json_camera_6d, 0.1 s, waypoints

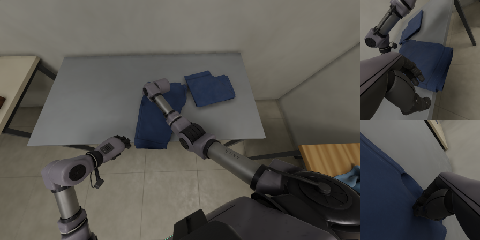R -195 -164 822, 3 9 100, -98 -21 5, 0, tips 14 42 125, 21 50 126, 5 48 126, -11 47 122, -28 49 110. L -276 145 580, -12 25 96, -69 68 -26, 35, tips 15 -22 124, 23 -72 125, 5 -72 125, -13 -72 121, -33 -73 109. Base. Head -25 69. Camera 726, 0 -36 -93
{"right": {"position": [-0.195, -0.164, 0.822], "rotation": [-0.208, 0.974, -0.086, -0.978, -0.205, 0.045], "gripper": 0.000, "thumb": [0.014, 0.042, 0.125], "index": [0.021, 0.050, 0.126], "middle": [0.005, 0.048, 0.126], "ring": [-0.011, 0.047, 0.122], "little": [-0.028, 0.049, 0.110]}, "left": {"position": [-0.276, 0.145, 0.580], "rotation": [0.716, 0.693, -0.085, -0.687, 0.677, -0.264], "gripper": 0.035, "thumb": [0.015, -0.022, 0.124], "index": [0.023, -0.072, 0.125], "middle": [0.005, -0.072, 0.125], "ring": [-0.013, -0.072, 0.121], "little": [-0.033, -0.073, 0.109]}, "base": [0.000, 0.000, 0.000], "head": [-0.436, 1.199]}

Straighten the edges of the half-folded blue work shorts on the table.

{"right": {"position": [-0.195, -0.164, 0.822], "rotation": [-0.208, 0.974, -0.085, -0.978, -0.205, 0.044], "gripper": 0.000, "thumb": [0.016, 0.056, 0.121], "index": [0.020, 0.042, 0.123], "middle": [0.005, 0.045, 0.124], "ring": [-0.011, 0.048, 0.122], "little": [-0.029, 0.049, 0.110]}, "left": {"position": [-0.275, 0.144, 0.580], "rotation": [0.712, 0.697, -0.086, -0.690, 0.672, -0.267], "gripper": 0.035, "thumb": [0.015, -0.022, 0.124], "index": [0.022, -0.072, 0.125], "middle": [0.005, -0.072, 0.125], "ring": [-0.014, -0.073, 0.121], "little": [-0.033, -0.073, 0.109]}, "base": [0.000, 0.000, 0.000], "head": [-0.420, 1.199]}
